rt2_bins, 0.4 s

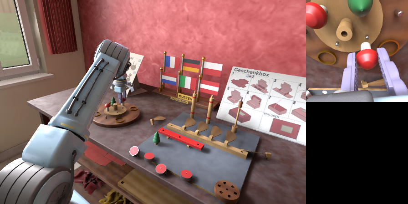R 624 346 91, 0 -1 -100, 97 25 0, 28. Base. Camera -16 -336 500, 74 54 -41, 60 -80 3

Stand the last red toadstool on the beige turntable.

0 128 133 122 128 128 131 255 128 128 128
